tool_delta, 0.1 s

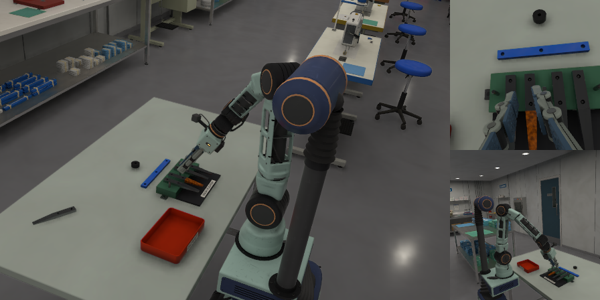R -41 875 1338, -53 85 8, 15 0 99, 23. Base. Camera 1828, 6 51 86, 99 -12 0

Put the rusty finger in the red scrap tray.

R497500497489501516500 B500500500
